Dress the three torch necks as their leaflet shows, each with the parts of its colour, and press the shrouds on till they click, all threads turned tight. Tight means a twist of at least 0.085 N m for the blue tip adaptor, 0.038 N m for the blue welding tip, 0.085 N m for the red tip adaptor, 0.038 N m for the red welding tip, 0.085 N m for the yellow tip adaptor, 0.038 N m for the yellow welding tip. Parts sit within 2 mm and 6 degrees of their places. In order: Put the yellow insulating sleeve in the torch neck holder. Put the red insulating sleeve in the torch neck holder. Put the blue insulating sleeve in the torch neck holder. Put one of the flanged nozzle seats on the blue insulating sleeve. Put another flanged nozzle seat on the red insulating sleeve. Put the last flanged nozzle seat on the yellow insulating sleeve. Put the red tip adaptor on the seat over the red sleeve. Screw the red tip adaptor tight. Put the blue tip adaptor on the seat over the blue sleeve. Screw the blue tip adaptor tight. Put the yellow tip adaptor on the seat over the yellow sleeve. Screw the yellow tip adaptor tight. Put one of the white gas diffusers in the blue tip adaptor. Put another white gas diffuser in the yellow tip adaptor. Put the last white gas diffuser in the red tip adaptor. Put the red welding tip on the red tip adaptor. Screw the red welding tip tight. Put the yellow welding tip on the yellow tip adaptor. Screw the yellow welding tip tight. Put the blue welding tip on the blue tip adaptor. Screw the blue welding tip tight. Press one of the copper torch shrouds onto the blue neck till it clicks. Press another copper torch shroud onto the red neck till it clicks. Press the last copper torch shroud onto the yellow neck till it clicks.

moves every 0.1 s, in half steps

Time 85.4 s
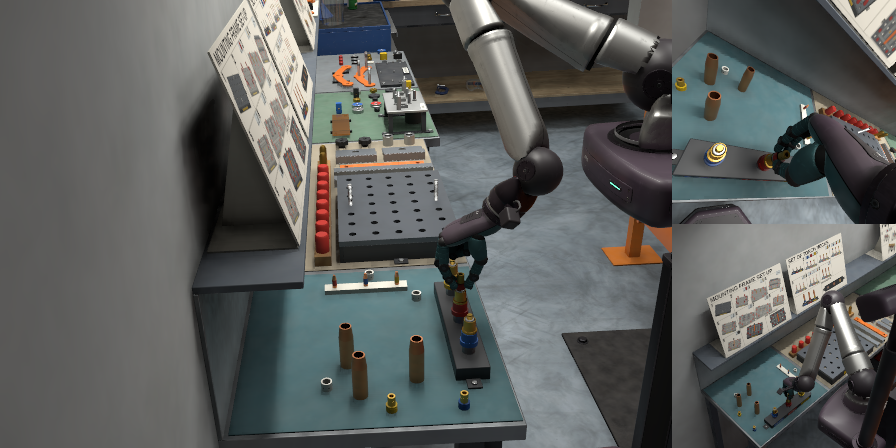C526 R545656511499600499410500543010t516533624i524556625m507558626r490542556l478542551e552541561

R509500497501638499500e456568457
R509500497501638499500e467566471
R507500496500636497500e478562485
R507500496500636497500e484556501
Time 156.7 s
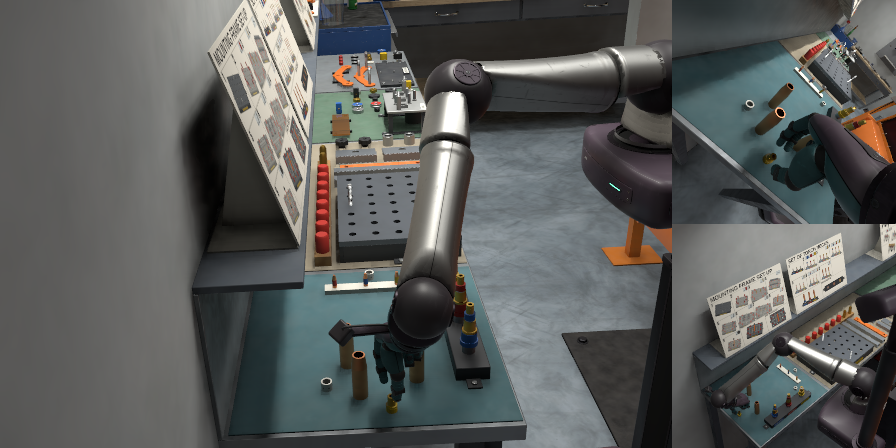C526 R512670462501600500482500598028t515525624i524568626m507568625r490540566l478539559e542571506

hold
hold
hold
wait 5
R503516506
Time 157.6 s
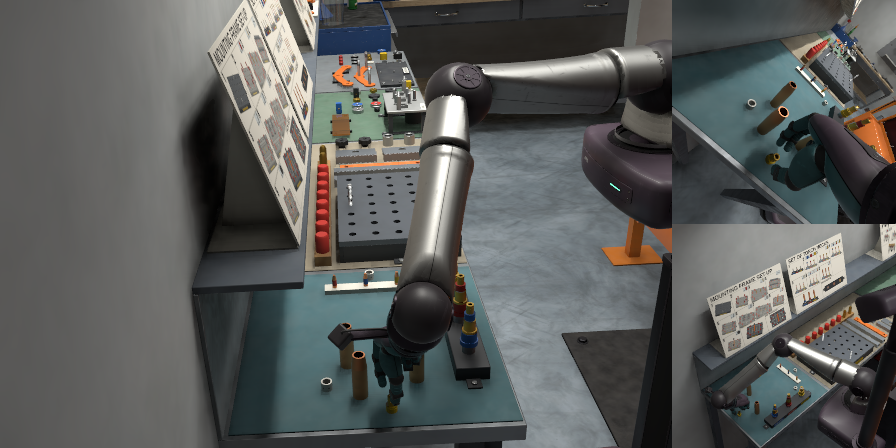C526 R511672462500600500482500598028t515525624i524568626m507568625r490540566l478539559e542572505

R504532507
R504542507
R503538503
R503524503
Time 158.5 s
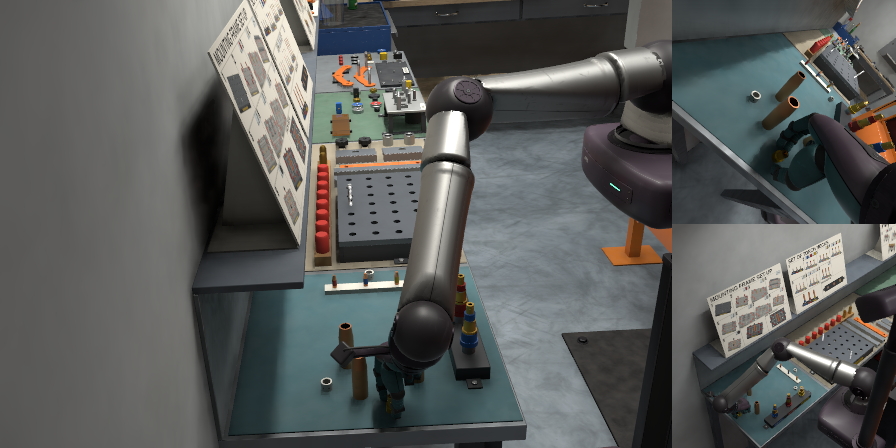C526 R512679462500600500482500598028t515525624i524568626m507568625r490540566l478539559e542577504

hold
Ri500494500m500495500
Rt500504500i500494500m500495500
Rt500504500i500494500m500495500
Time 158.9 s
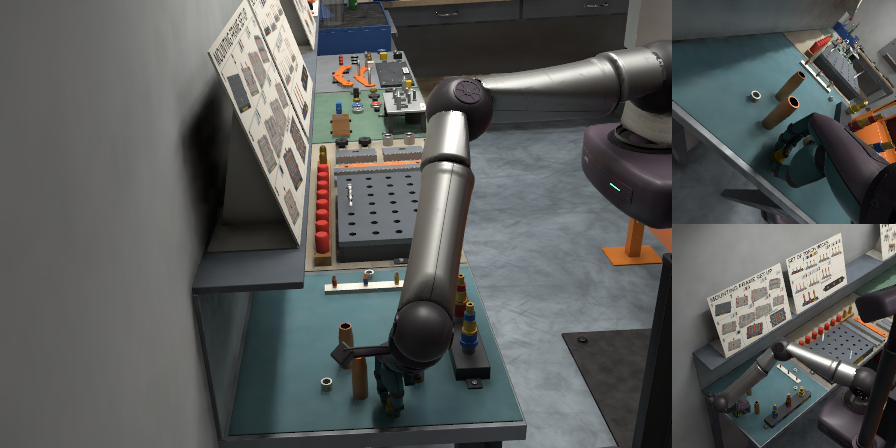C526 R512679462500600500482500598018t515530624i524562626m506563625r490540566l478539559e542577504

Rt500504500i500494500m500495500
Rt500499500i499499500m500495500
Ri499499499m500495500
Rt500502500i499496499m500499500
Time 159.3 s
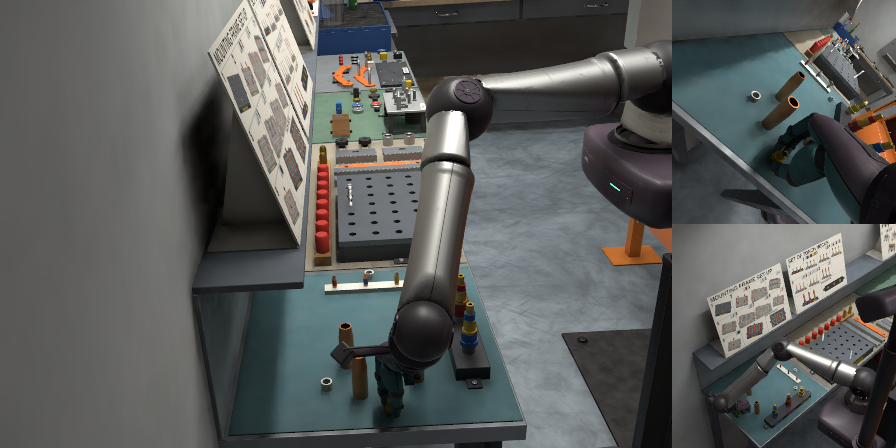C526 R512679462500600500482500598013t515530625i524559626m507556626r490540566l478539559e542577504

Rt501511497i499493498m500498498r500500499l500500499
Rt501516496i499492498m499497498r500500497l501500497
Rm499496498
R501484501500486500500t502514496i499492498m499495498r500500497e497490508
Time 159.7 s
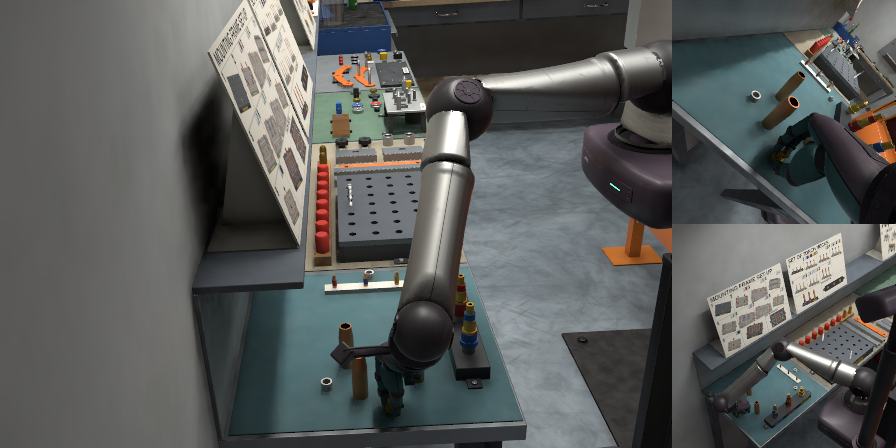C526 R512679462500600500482500598010t514533624i524558626m506556625r490540564l479539557e542577504

R501456501500462500500i498491497r500500497l501500498e494462522
R501424504500436500500l500500498e493420542
R504396510499412501500t503513496i497490496r500500497l500500498
R511388526499400501500t503515495i497489496m500495497r500500497l500500498
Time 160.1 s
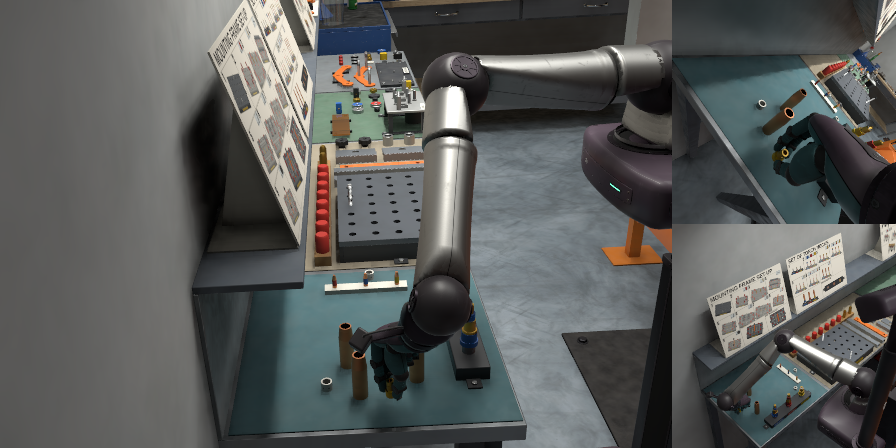C526 R511669463500600500454500589009t514533624i524558626m506556625r490540561l479539555e541566510

R521394549500394500500t503517495i497488496m500494497l500501498
R534416573500392500500t503517494r500501497l500501498
R544444596501392501500l500501498e533390639
R551468609500392500500e543408650
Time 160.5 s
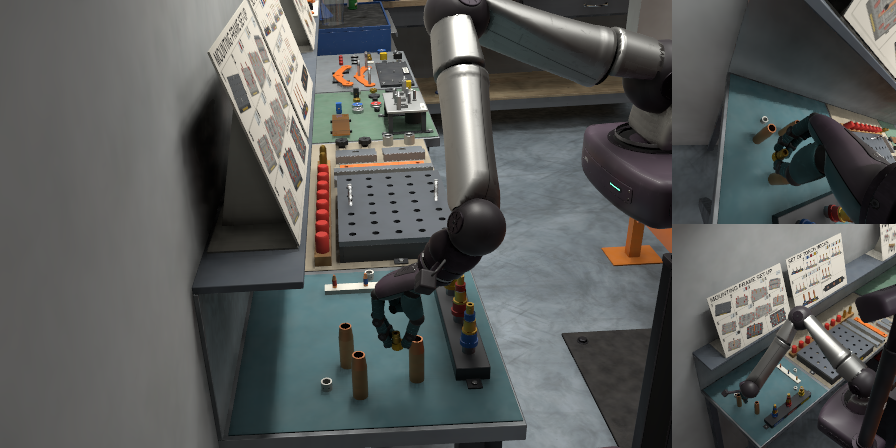C526 R515654472500600500411500545008t514534624i524558627m506555625r490541558l478540552e544544529

R557482615500392500500e554424655
R557486615500392500500i498487495r500501499l500501499e568432659
R557488615500392500500e582444662
R557490615500390500500e598454661
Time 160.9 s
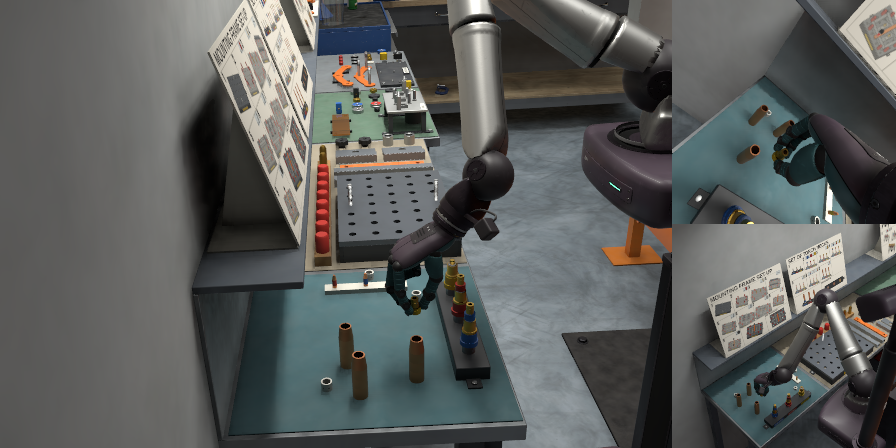C526 R524651491499600500401499484008t514534624i525558626m506555625r490542556l478541551e555532554

R555490616500390497500r499502499e608468657
R555490616499390499500e615482647
R554490617499392499500
R555492619500392500500
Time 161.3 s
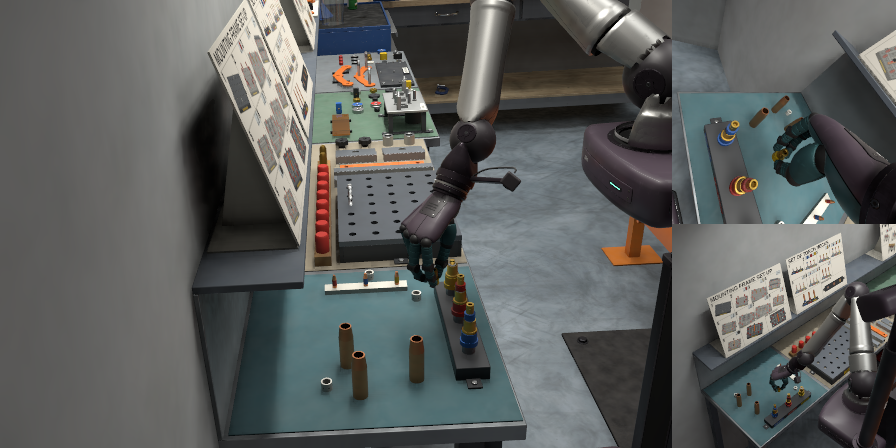C526 R532650507500600500425500434008t513534624i525558626m506555625r490543556l478542551e573527579

R554492620500392500500e598520597
R550496616500402500500
R543500606499422499500
R532510580499448499500t505516495
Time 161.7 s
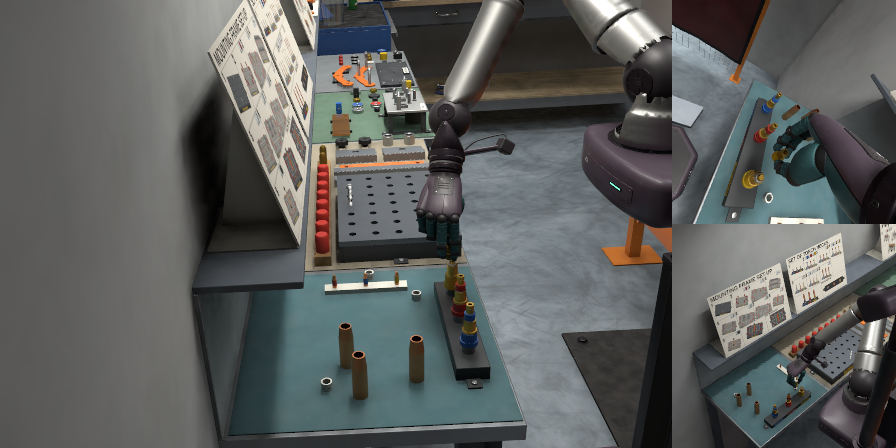C526 R543649528499600500481500402008t513534624i525557626m506555625r490543556l478542551e589530593

R517526547
R505530520
hold
hold
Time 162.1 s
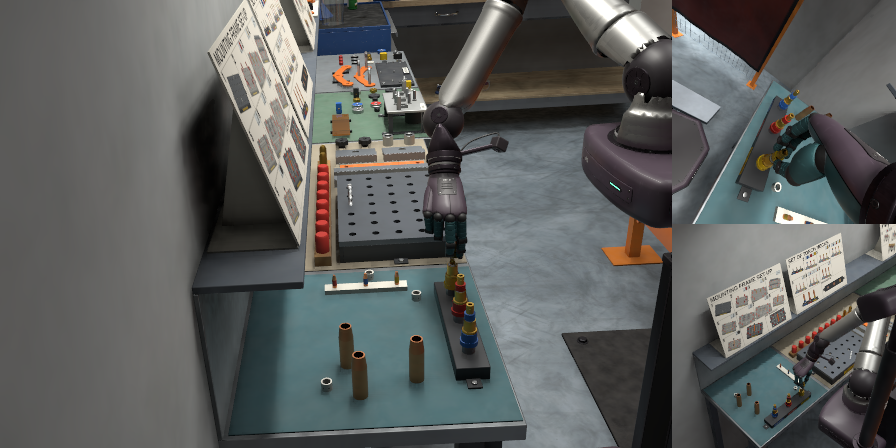C526 R545653534500600499492499400008t514533624i525558626m506555625r490543556l478542551e590535596

hold
R501500499
Ri496487495m500495498
hold
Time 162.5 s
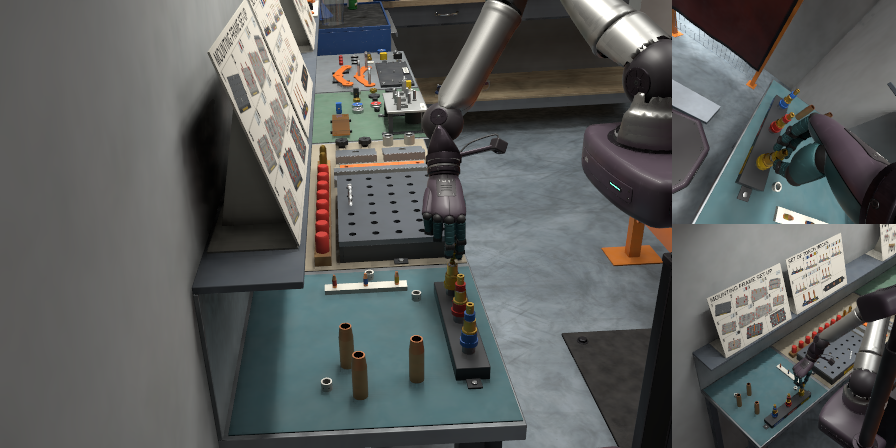C526 R545653534500600500492500400008t515533624i525558626m506555625r490543556l478542551e589535596

hold
hold
R502500496
hold
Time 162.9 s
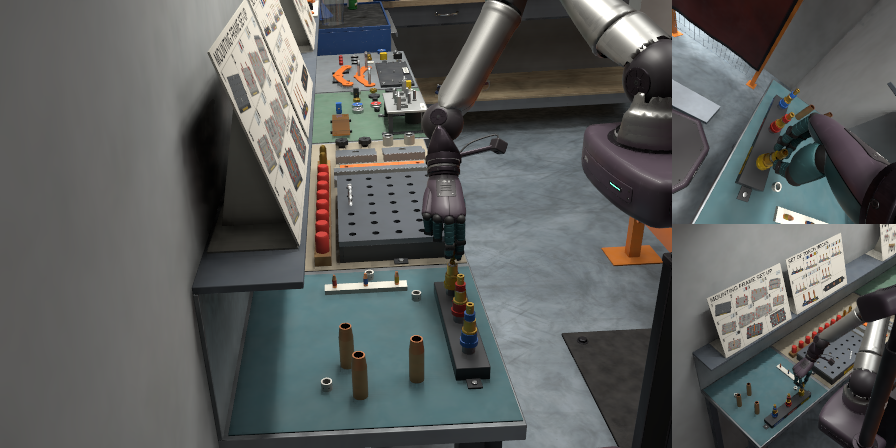C526 R545654534500600500492500400008t515533624i524558626m506555625r490543556l478542551e589535596

hold
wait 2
R500498500497500497500
R496498498493500493500
R494498500489500491500
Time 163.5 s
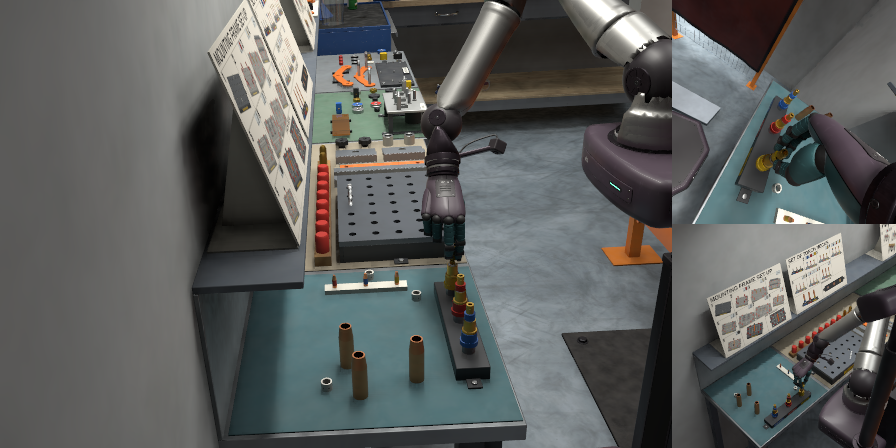C526 R545654534502600498492498400008t515533624i524558626m506555625r490543556l478542551e589536597

R496500498
R500504500
R501508499
R501510499
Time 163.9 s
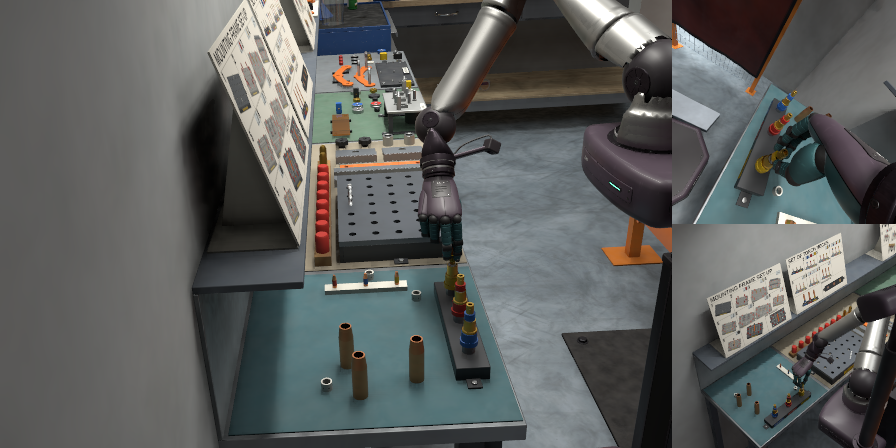C526 R544654534504600494492495400008t515533624i524558626m506555625r490543556l478542551e589539598

R501512499
hold
hold
hold
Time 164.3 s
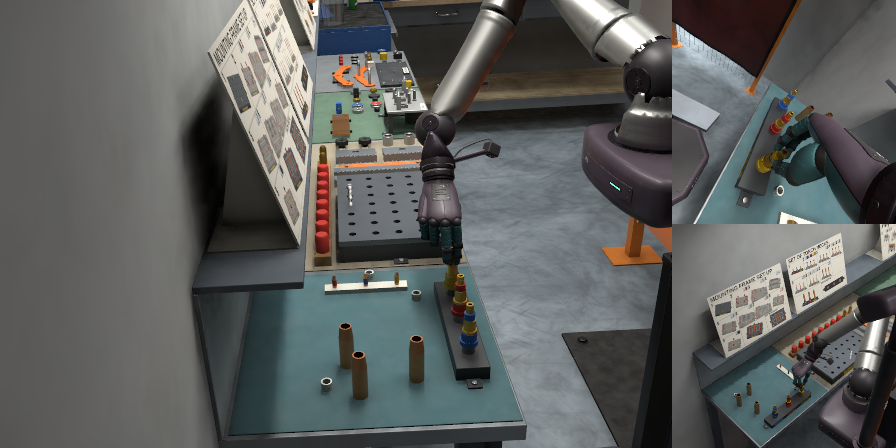C526 R544656534504600494492495400008t515533624i524558626m506555625r490543556l478542551e588540598

R503502500500530500500
R503502503500562500500t503517494i497486494m500497498
R504502504500600500500
R506502506500620500500
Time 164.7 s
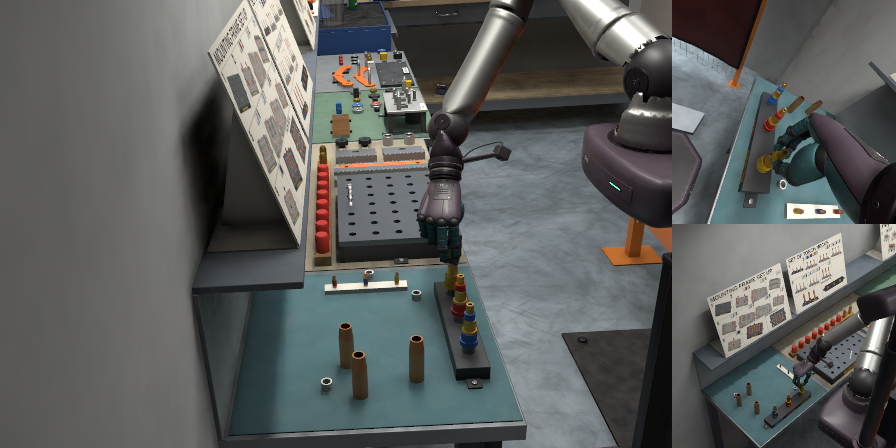C526 R544656534503600494472495404008t514533624i524557626m506555624r490543556l478542551e593539600

R507502507500632500500
R508502506500636500500
R508502503500636500500e519566534
R508502503501634499500e473580521
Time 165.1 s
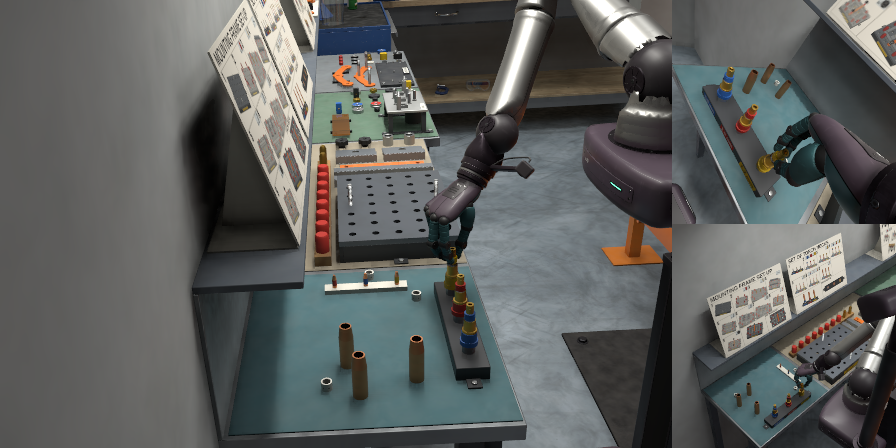C526 R544656534497600493410494456008t513533624i525557626m506555624r490543556l478542551e601543605

R510502502501632499500e431596505
R508502500501632499500e397620488
R510502499503634500500
R511502497503636500500e370662450
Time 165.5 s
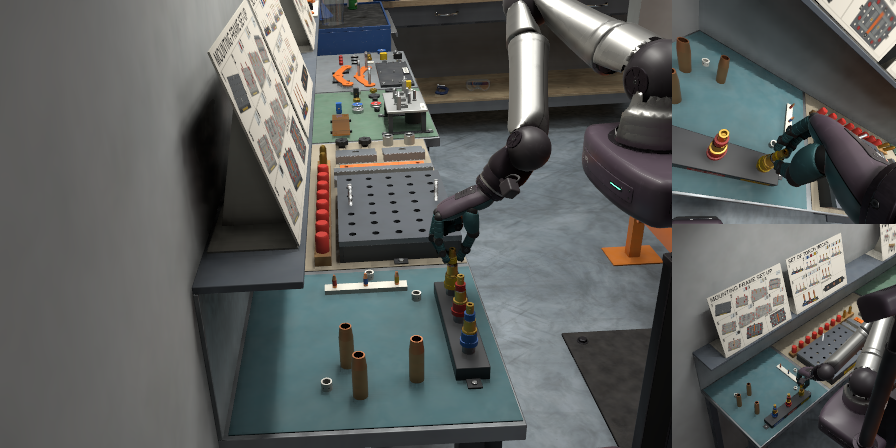C526 R545656534494600495402495521008t513534624i525557626m506556624r490543556l478542551e588560605

R510502496503636497500e369636429
R511504495503636497500e366578403
R510502493503636497500t505516495e372516389
R507502493503638497500
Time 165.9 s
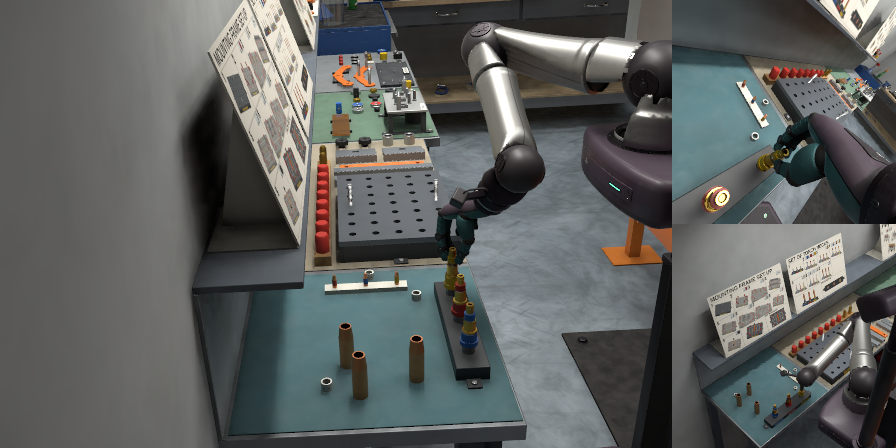C526 R545656534493600500445496584008t514534624i525558626m506555624r490543556l478542551e567576592

R506502492503638497500
R504502493501638499500
R503502494501636499500
R500502494501636499500
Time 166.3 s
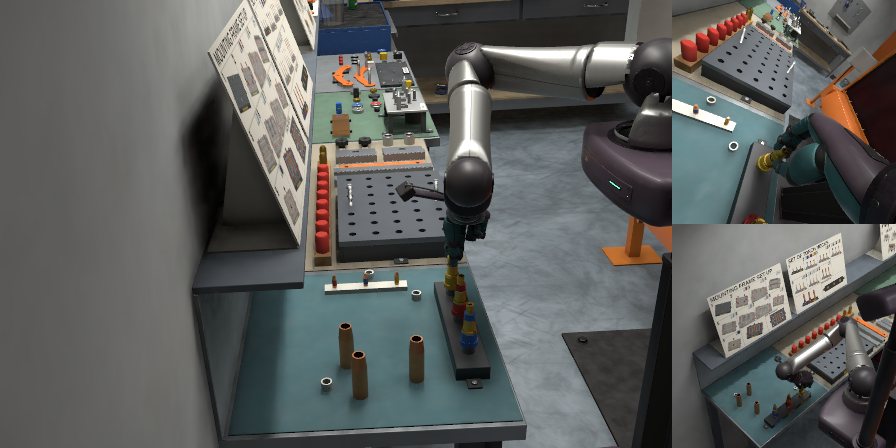C526 R545656533496600506530495595008t515534624i525558626m506555624r490543556l478542551e560585585

R500500494500628497500i496484494
R500500497499614499500e489418497
R503500497499580499500e464298454
hold
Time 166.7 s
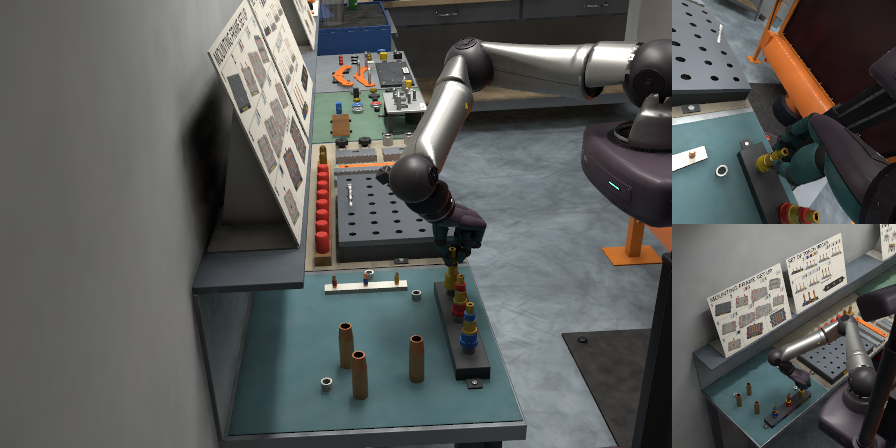C526 R545656533502600507582495558008t515533624i525557626m506554624r490543556l478542551e559575584

Rm500499500
hold
hold
hold
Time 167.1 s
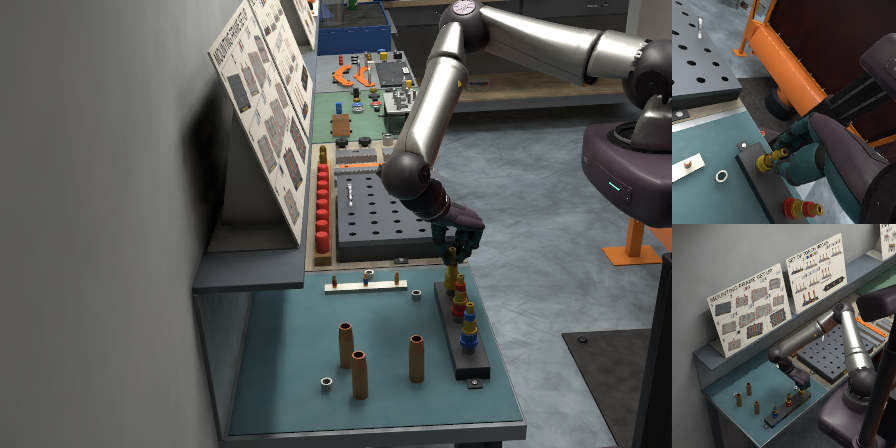C526 R545656533502600507586495551008t515533624i526558626m506554624r490543556l478542551e556562579

R503498500500500500500
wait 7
R504500499500498500500t503514496i496487496
R504502499500496500500t501505499i498495499m500499500
R504502499500494500500t500499500i500501500m500501500
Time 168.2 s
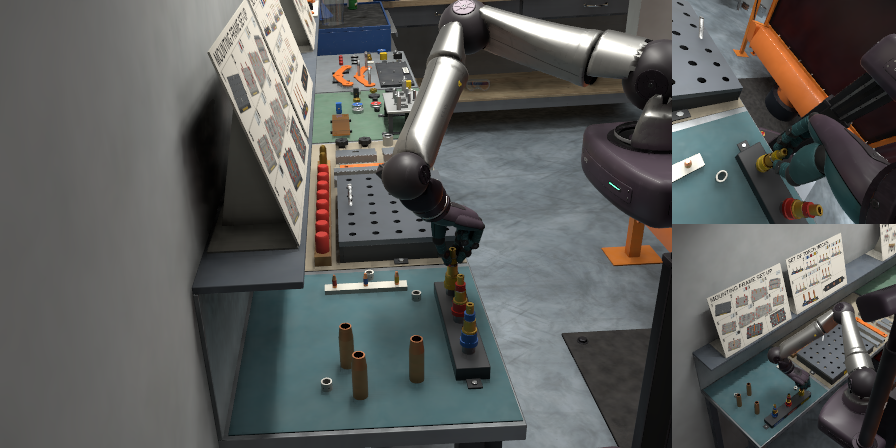C526 R545656533502600507585495552009t515532624i525558627m506554625r490543556l478542551e556562579

R504502499500486500500t500497500i500503499m500503500
R504502499500462500500t500495500i501506500m500506500
R503500500499434501500t500494500i500509500m500510501r500499502l500499501
R503498500497404500500t500496500i499506499r500498506l501498505e487474471
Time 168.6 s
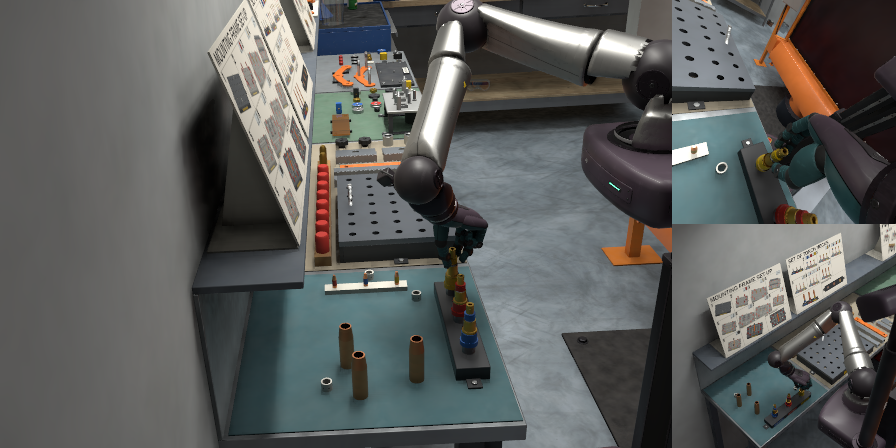C526 R545656533500600507570495571022t515527624i526566626m506562625r490543557l478541551e555561577

R501498501497384500500t501500500i498502499r500498504l500499504
R503498503499372499500t500502500r500498507l500499503e495462477
R503498503500366500500i499499500l501498503
R503498503500366500500r500499505l501498503e511450495
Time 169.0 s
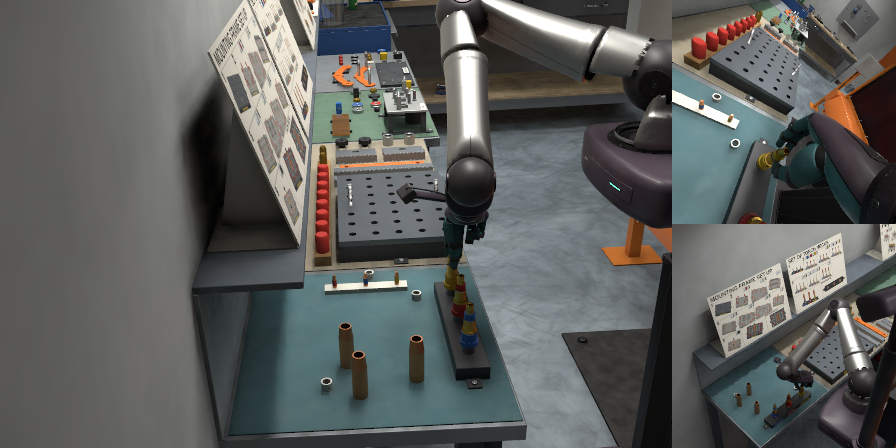C526 R545656533497600504515496599023t515528624i524566625m506565625r490540563l478539556e554554573

R503498503499366499500
R503496503499366499500l500500502e536438518
R503496503499366499500
R503496503499366499500e566430540
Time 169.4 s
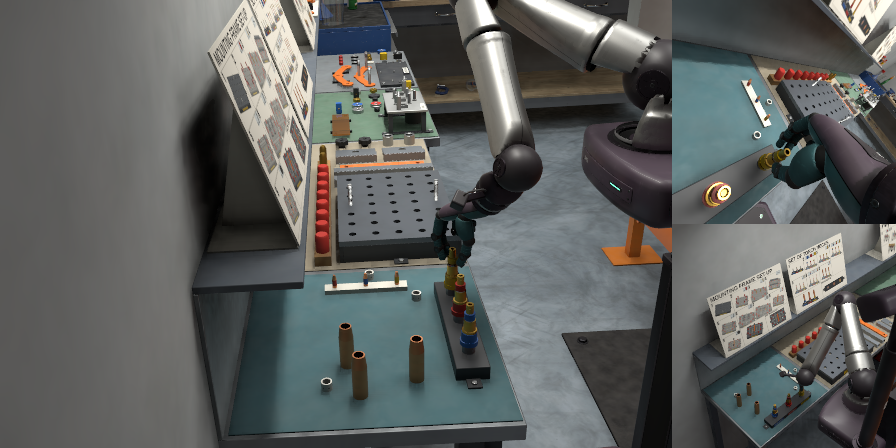C526 R545656534496600500433497574023t515528624i524566625m506565625r490540566l478538559e559544575

R503498503499366499500l501501501
R503498503500366500500e592432556
R503498503500366500500e602438558
R503498503501366499500
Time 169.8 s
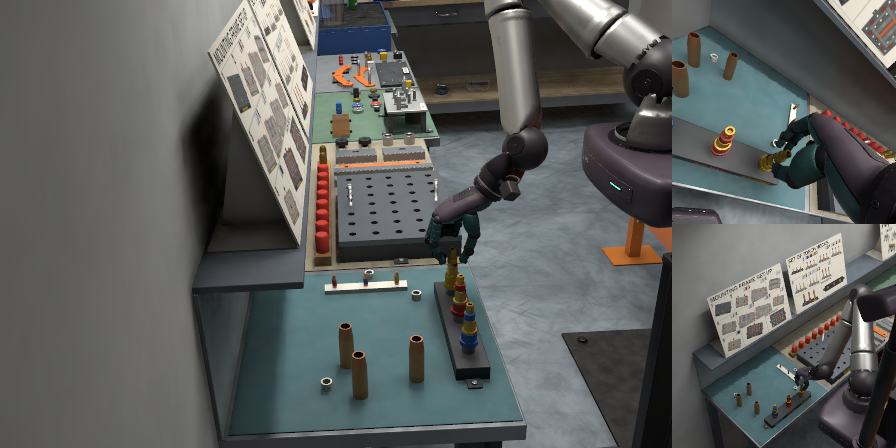C526 R545656533498600498400498506023t515528624i524566625m506565625r490540566l479539560e573533582

R503498503501366499500e607470563
R504498504501366499500
R504500507501366499500
R501500510503366500500
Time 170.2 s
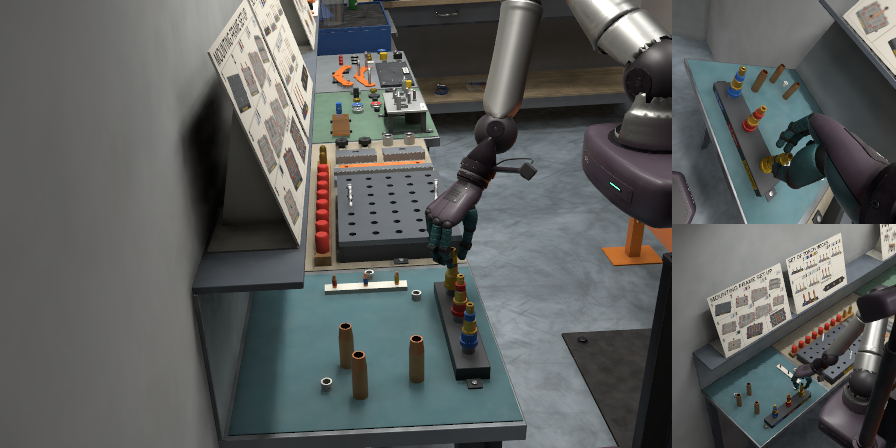C526 R546656532501600498425499434023t515528624i524566625m506565625r490540566l479539560e589530593

R498500510503368500500e574614598
R496498510501380501500e542616573
R494498506499398501500
R496496501499434501500
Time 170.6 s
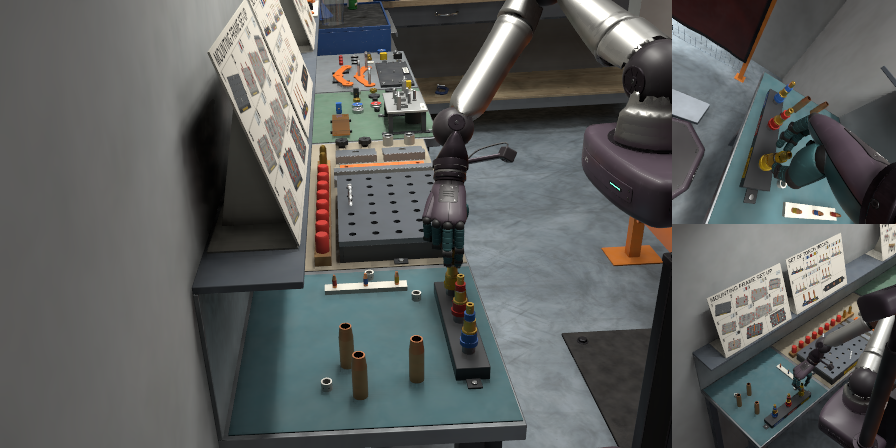C526 R545656534500600500483500401022t515528624i524566625m506565625r490540566l479539560e598547606

R497498500500466500500
hold
hold
hold
Rt500505500i500495500m500495500
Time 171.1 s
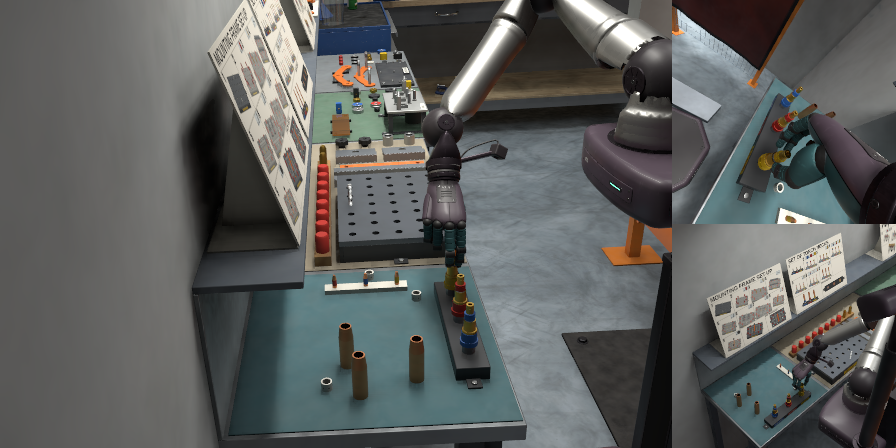C526 R545656534500600500492500400022t515528624i524566625m506565625r490540566l479539560e597550606

hold
Rt500505500i500495500m500495500
Rt500502500i500495500m500495500
R501498499t500499500i500495500m500494500
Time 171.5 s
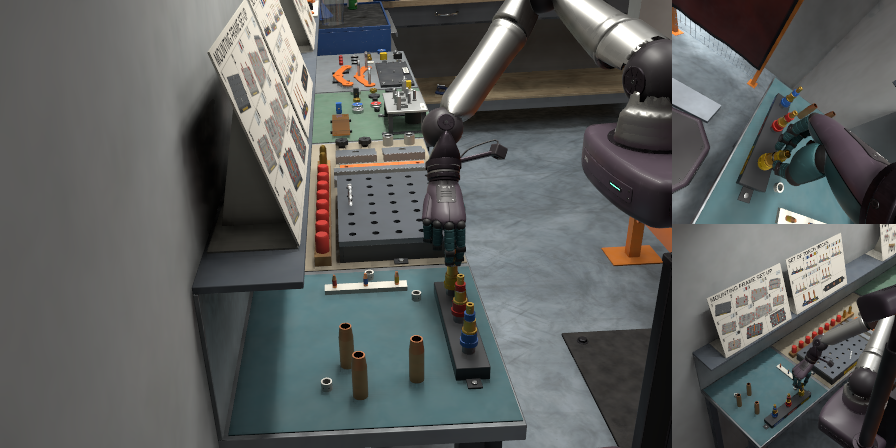C526 R545656534500600500492500400014t515532625i524560625m506560626r490540566l479539560e596550606

Ri500495500m500500499
Rt500505498i500498499m500498498
Rt501513496i499497498m500495497r500501498l500500498
Rt501515496i499496498m500493498r500500497
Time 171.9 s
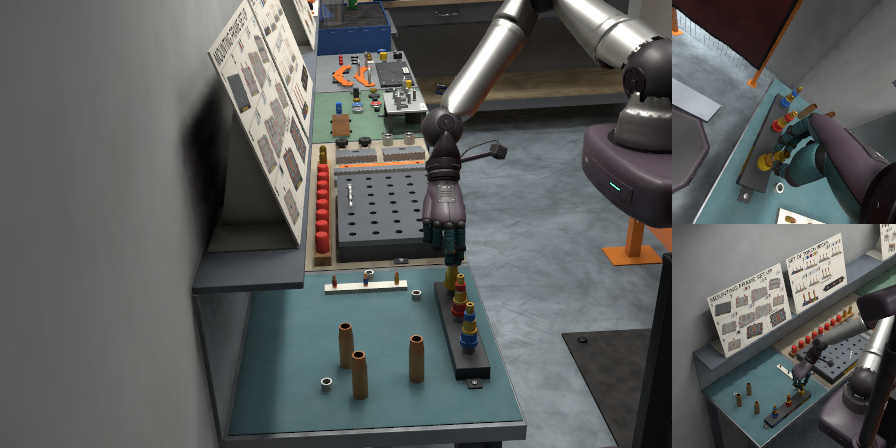C526 R545656534500600500492500400012t515532624i524558626m506559625r490540566l479539560e596550606

Rl501500497
R501498499500506500500t501512497i499495498r500500497
R503498500500530500500m500494497r500500497l501501497
R503500500500562500500
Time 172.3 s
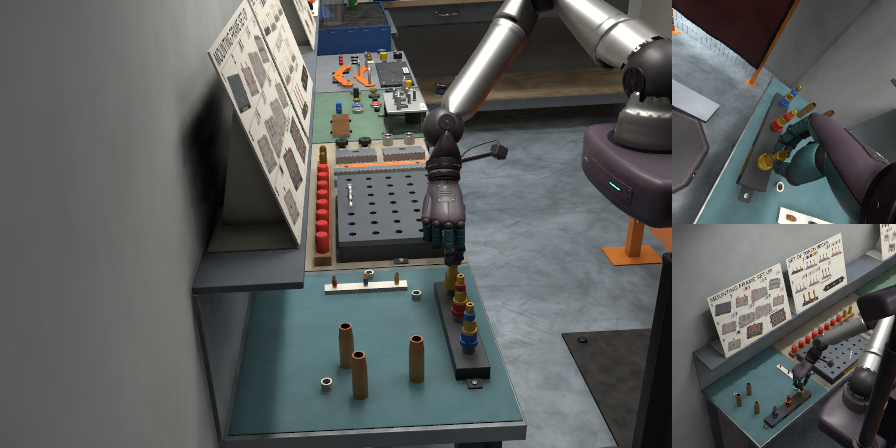C526 R545656534500600500488500401010t515533624i524558625m506559626r490540562l479539556e597550606

R503500500500596500500r500500497l500500498
R504500499500618500500t501513496i498494498m499493497l500500498
R504498499499630501500t502514495i498493498m499492497r500501497l500500498
R503498500499636501500t502516495r500501497l500501498e402402383
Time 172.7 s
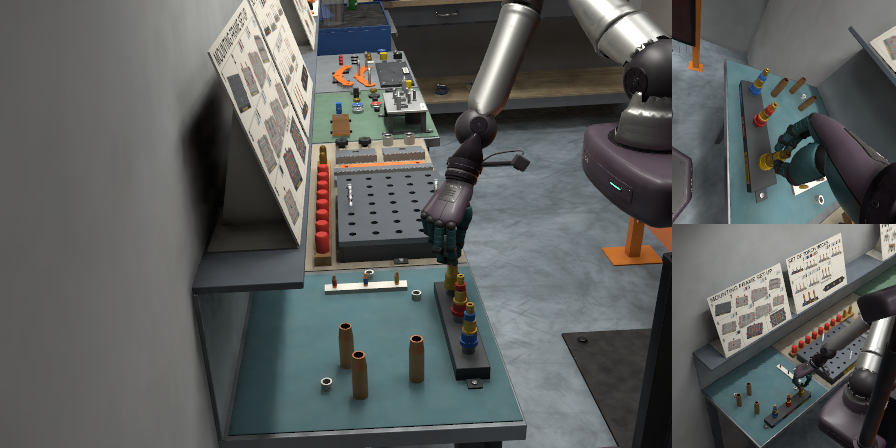C526 R545656534501600500434500425010t514533624i523558625m506559625r490540559l479540553e593534597

R501498501501638501500t503517494m500491496
R503498503503638500500r500501498l500501499e391478397
R503500503504638499500l500501499
R506500503504638499500e399530420
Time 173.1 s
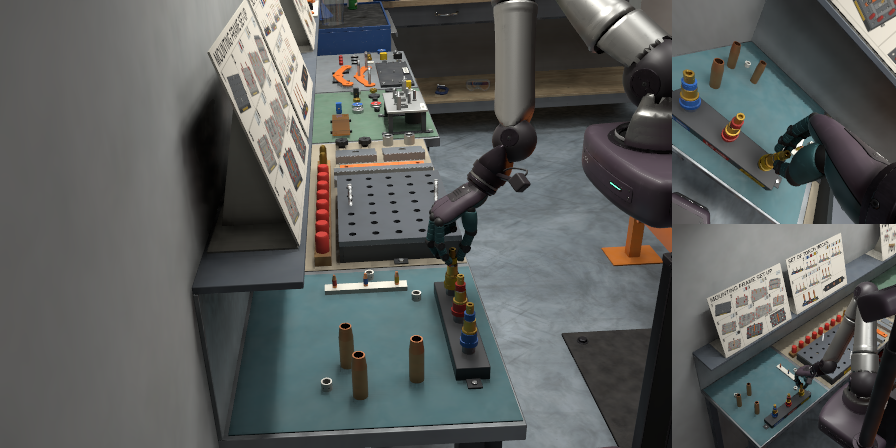C526 R545656533500600498400500495010t514533624i523557625m506559625r490541557l478541552e576527581

R506500503504636499500t503518494r500502499
R507500502504636499500e415546432
R506500500503636497500
R506500497501638499500e443550458
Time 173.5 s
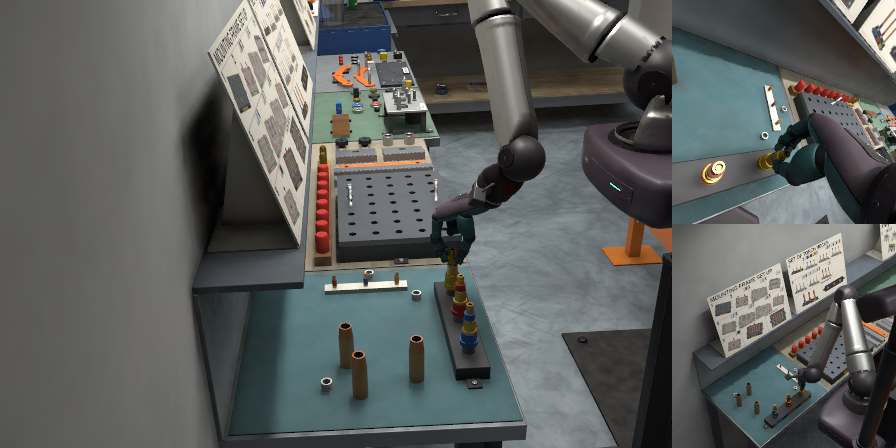C526 R545656534499600499426500567010t516533624i524558625m506558625r490543556l478541551e561534569

R506500497501638499500
R506500497501636499500e466552488
R504500496500636497500
R504500496499636499500
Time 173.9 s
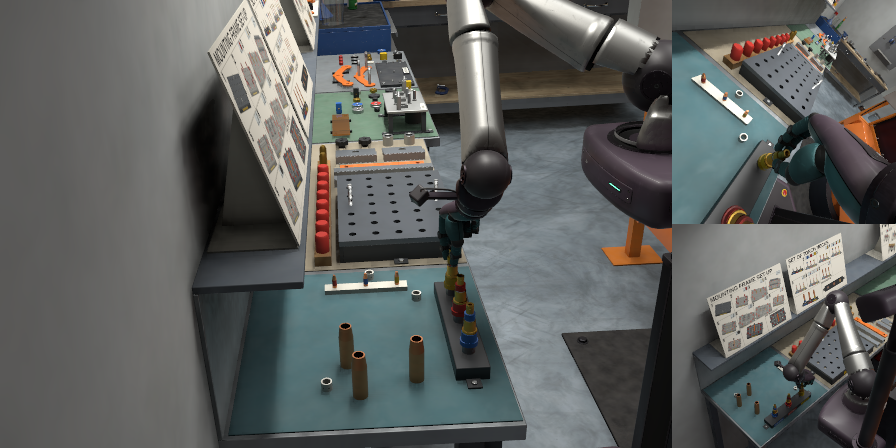C526 R545656534499600500496500600010t516534624i524558625m506558625r490543556l478541551e555542566

R503500497499636499500t500517494i499492497m500493497e497542528
R504500499499632499500
R503500500499622499500
R504500502499604499500
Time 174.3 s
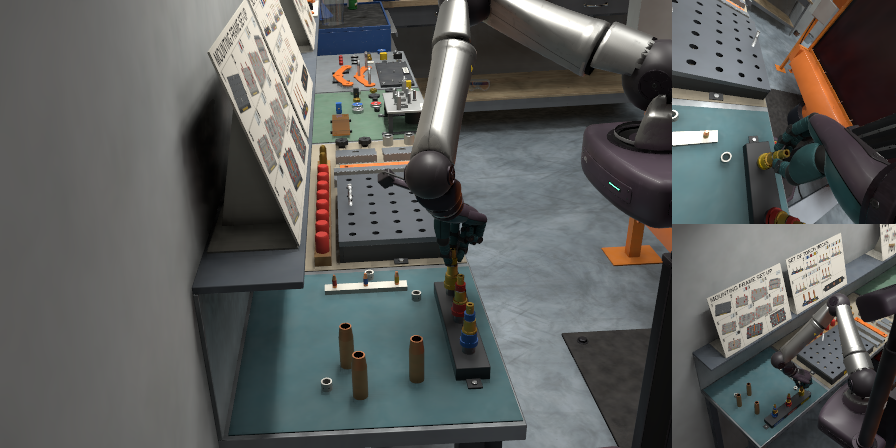C526 R545656534500600500567500574009t516534624i525558625m507558625r490543556l478541551e555548571

R504498502499570499500
R506498500
hold
hold
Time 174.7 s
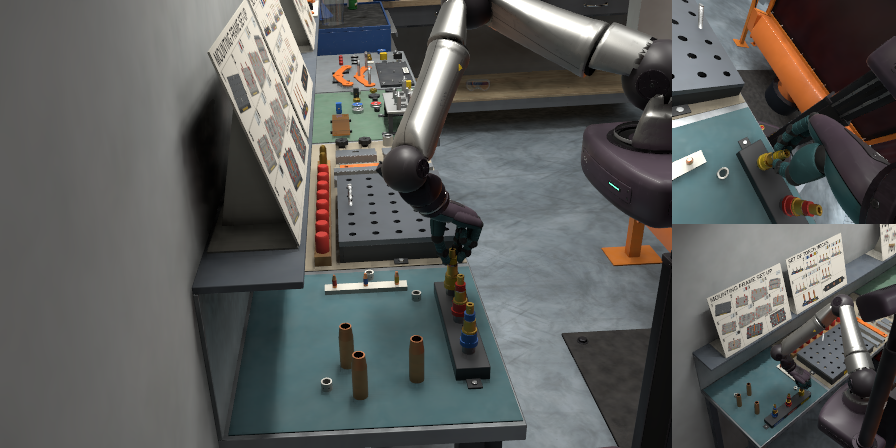C526 R545656534500600500586500551010t516534624i524558625m507558625r490543556l478541551e557549575

hold
R503498500500500500500
hold
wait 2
R503498500500500500500
